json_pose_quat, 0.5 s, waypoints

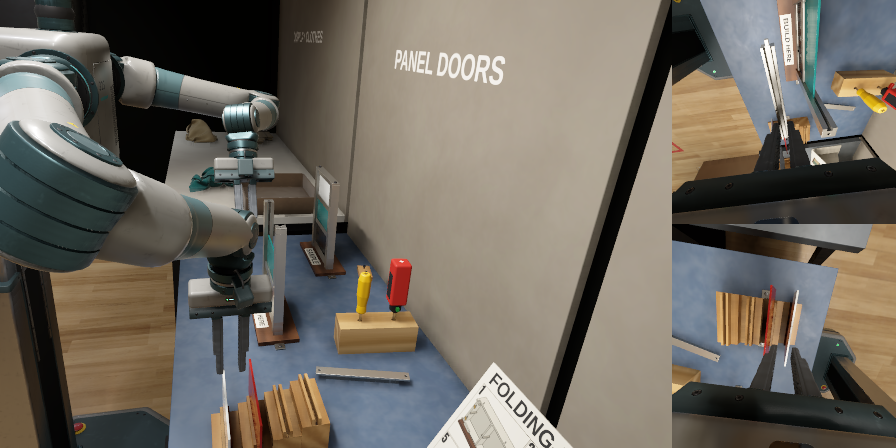R 352 -367 147, 0 7 -100, -100 -2 0, 26. L 404 -90 279, 2 -45 -89, 100 2 1, 13. Base. Camera 318 -1051 676, 27 90 -35, 96 -26 8
{"right": {"position": [0.352, -0.367, 0.147], "rotation": [0.027, -0.712, 0.701, 0.025], "gripper": 0.026}, "left": {"position": [0.404, -0.090, 0.279], "rotation": [0.170, 0.680, 0.695, -0.159], "gripper": 0.013}, "base": [0.000, 0.000, 0.000]}

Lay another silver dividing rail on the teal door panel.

{"right": {"position": [0.340, -0.395, 0.118], "rotation": [0.026, -0.712, 0.701, 0.023]}, "left": {"position": [0.475, -0.053, 0.333], "rotation": [0.160, 0.684, 0.694, -0.157], "gripper": 0.000}}
